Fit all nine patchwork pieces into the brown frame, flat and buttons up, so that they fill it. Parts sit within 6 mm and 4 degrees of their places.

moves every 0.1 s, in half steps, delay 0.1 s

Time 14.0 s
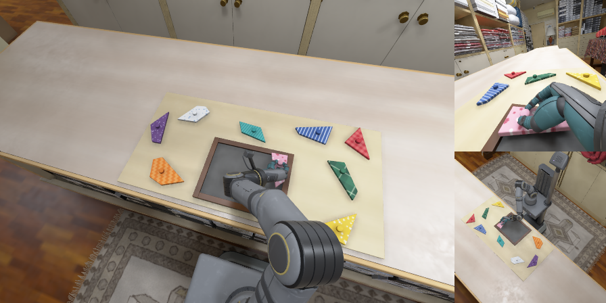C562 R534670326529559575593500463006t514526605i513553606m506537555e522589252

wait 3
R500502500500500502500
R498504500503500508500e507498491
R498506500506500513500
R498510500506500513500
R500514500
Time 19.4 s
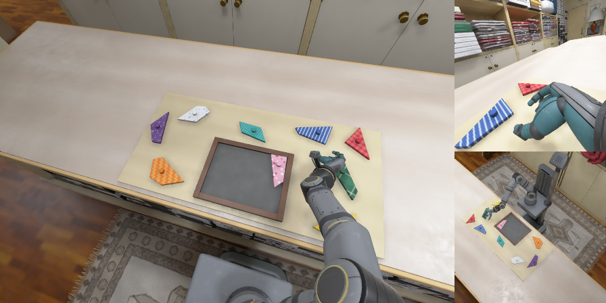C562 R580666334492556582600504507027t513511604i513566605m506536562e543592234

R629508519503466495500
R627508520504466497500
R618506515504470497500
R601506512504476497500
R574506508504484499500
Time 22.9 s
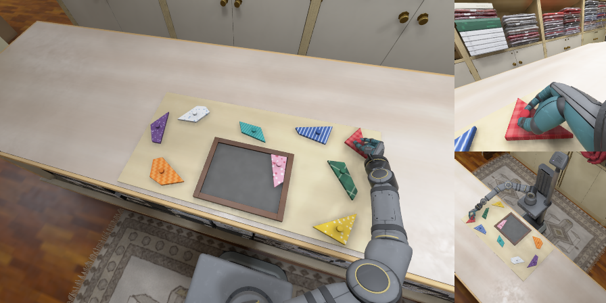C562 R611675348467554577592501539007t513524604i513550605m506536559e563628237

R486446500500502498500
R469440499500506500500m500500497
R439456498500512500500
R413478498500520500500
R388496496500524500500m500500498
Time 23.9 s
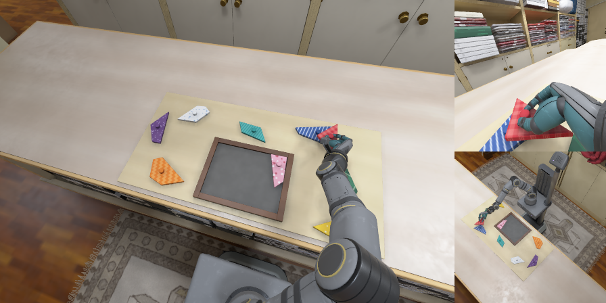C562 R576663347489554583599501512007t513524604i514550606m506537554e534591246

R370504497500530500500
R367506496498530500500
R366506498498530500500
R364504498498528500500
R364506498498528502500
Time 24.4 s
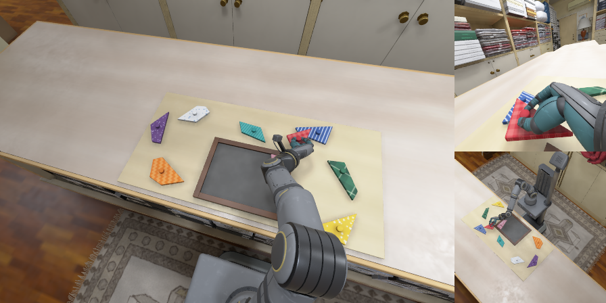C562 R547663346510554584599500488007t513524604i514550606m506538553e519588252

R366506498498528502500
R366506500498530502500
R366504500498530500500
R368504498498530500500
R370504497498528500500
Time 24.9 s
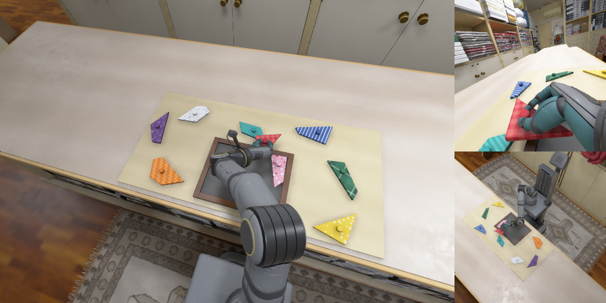C562 R517663345529555579594501465007t513524604i514550606m506538553e508595263

R374504497500528500500
R380504498500526500500
R398504497500524500500
R418508497500518502500
R449520498500512502500
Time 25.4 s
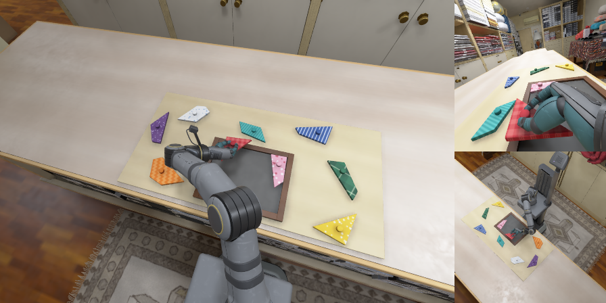C562 R490664344545555570584500446007t513524604i514550606m506538553e492607272

R471532499500506500500
R490534500
R498528500
R502516500
hold
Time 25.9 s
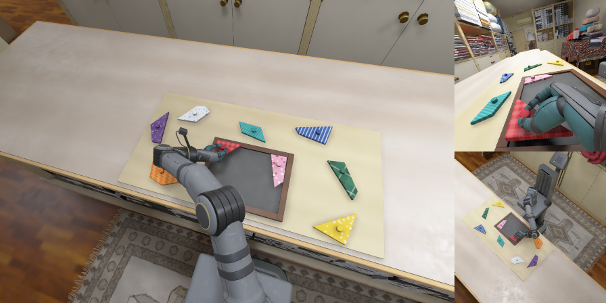C562 R484670344548555568582500443007t513524604i514550606m506538553e488613274

hold
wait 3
R504502499
hold
R504500499
hold
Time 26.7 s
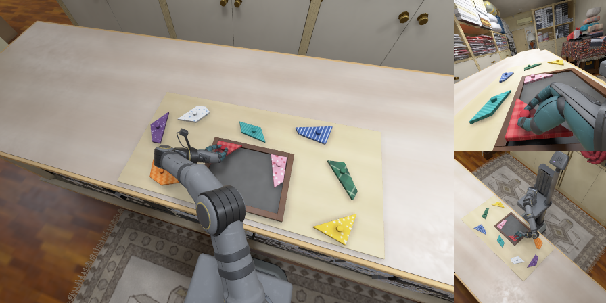C562 R485670344547555569582500443007t513524604i514550606m506538553e489613274

hold
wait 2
R502504500500504500500
R504504497500506500500
R504508497
R502510500
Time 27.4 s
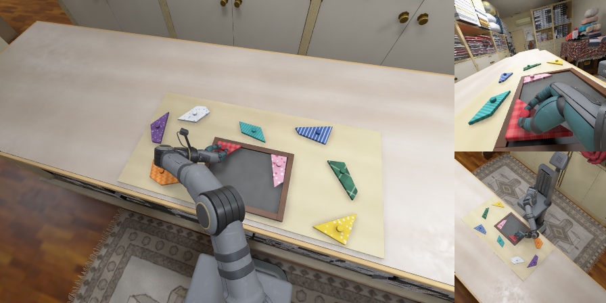C562 R485670343549555567581500441007t513524604i514550606m506538553e488614275

R502512500
R502514500
R500512502
R499510506
R499506506
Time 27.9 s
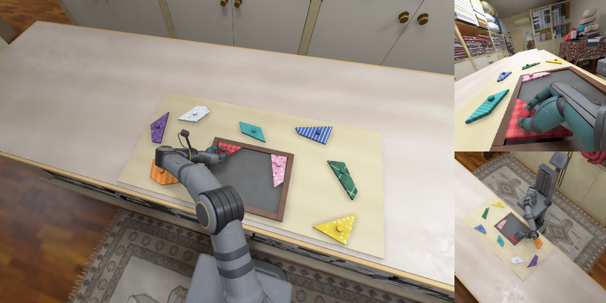C562 R485672344549555567581500441007t513524604i514550606m506538553e488615275

R499506504t502511497i501490496m500500499
R500506502
R500508502
R502506500
hold
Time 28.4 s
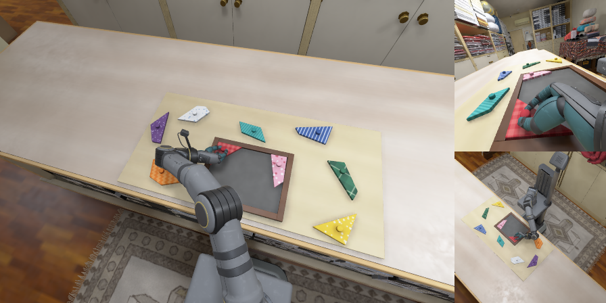C562 R484673344549555567581500441007t513524604i513550605m506538553e487616276

hold
Rt501508498i501492497
R502500502t500503499i500497499
Rt500499500i500501500
R502500500t500499500i500501500
Rt501498500i500502500
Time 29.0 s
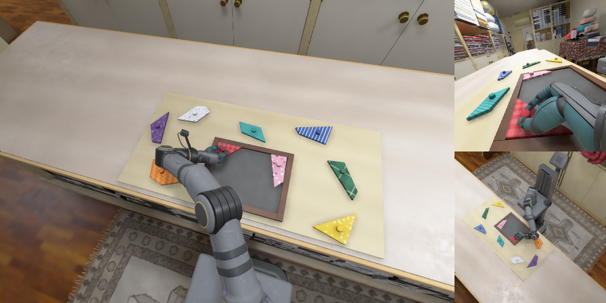C562 R484673344549555567581500441009t513523604i513551605m506537552e487616276

R502498500t501498500i500502500
R502482498t501494500i500507500m500500502
R503464495t500489500i500512500
R515458495500496500500i500512500m500499507
R534462498500490500500t499495500e540454485
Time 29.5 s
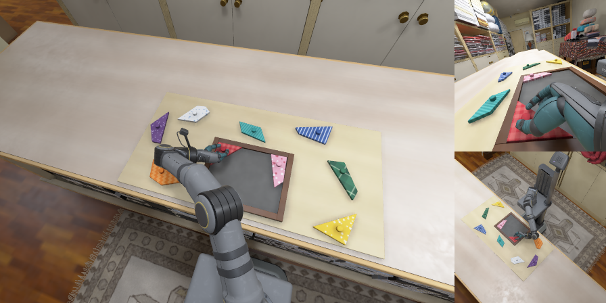C562 R485669344549555567581500441021t514515604i513561605m506537554e488613274

R567478501500480500500m499499506
R596492504500472500500m499500504
R619502507500466500500
R629504507500462500500
R635506506500460500500
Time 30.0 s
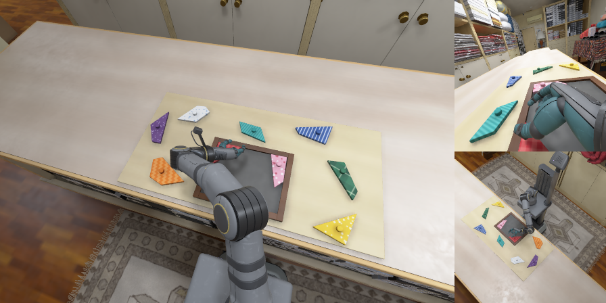C562 R503665345535555576591500458026t513512604i513566605m505536562e505598267

R634506504498460500500
R634506504498462500500
R635506506500460500500
R635506508500460500500
R635506508500460500500
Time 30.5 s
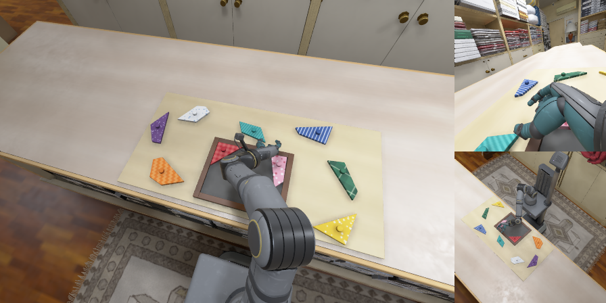C562 R533666347510555583599500488026t513512604i513566605m505536562e518589254

R635506508500460500500
R635506508500460500500e573512466
R635508508498460500500e589526465
R631508509500462500500
R621506508500466500500
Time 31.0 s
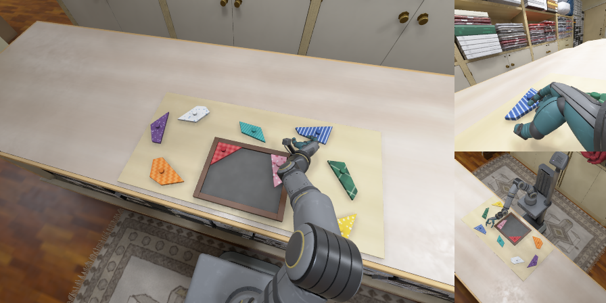C562 R562667349483556581598500520026t513512604i513566605m505536562e536593247

R605504509500470500500
R578500507502478500500
R552500506502486500500
R527500504
R511500502
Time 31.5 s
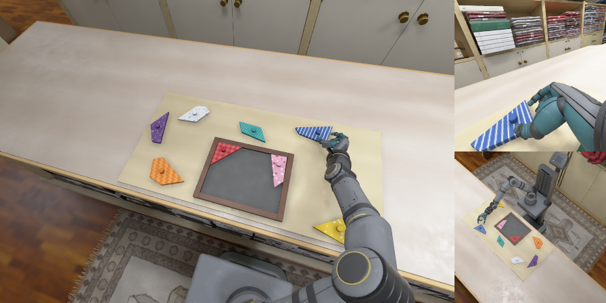C562 R581668350468556576592500538026t513512604i513566605m505536562e551604240

hold
hold
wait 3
R498504500
hold
hold
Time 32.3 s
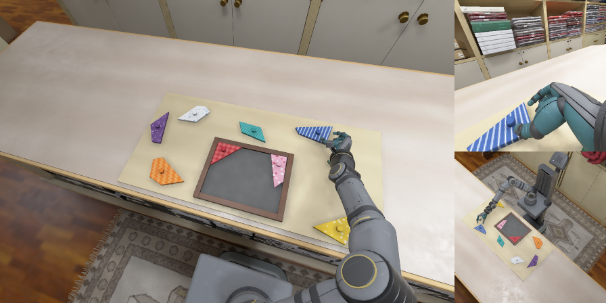C562 R581668351468556577592500538026t513512604i513566605m505536562e552604239

hold
R493510517t500503500i500497500
R485520533t500505500i500495500
R479530544t500505500i500495500
R481534542t500504500i500495500
R485530531t500504500i500495500
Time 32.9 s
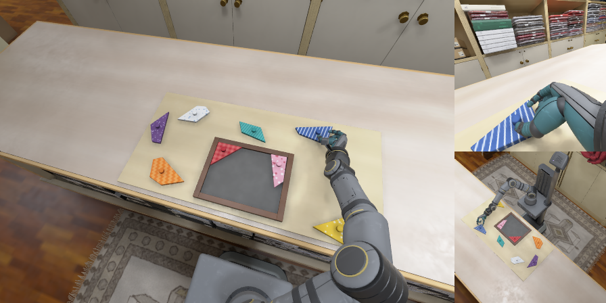C562 R578671356468556577592500539020t513517604i513562605m505536562e550607246

R489524520t500504500i500495500
Rt500504500i500495500
R499506504t500504500i500495500
Rt500504500i500495500
Rt500504500i500494500
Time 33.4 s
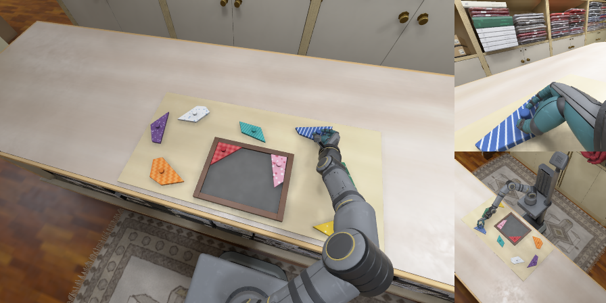C562 R577675360468556577592500538011t513522604i513555606m505536562e550609249

Rt500504500i500494500
Rt500502500i500497500
Rt500504499i501495498
Rt500508498i501492497m500500498
Rt501511497i502489496m500500497
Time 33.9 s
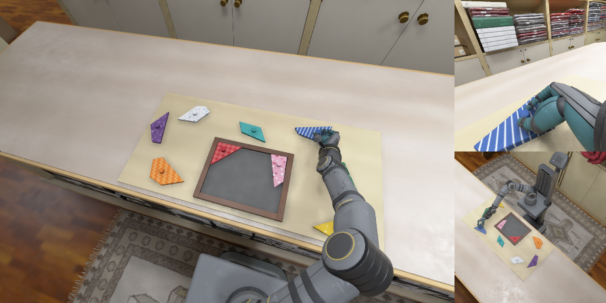C562 R577675360468556577592500538007t513524605i513551606m505536562e549609249

R500500500
R500488500t501512497i502489497m500500497
R500474500
R500458500m500500497
R500448500
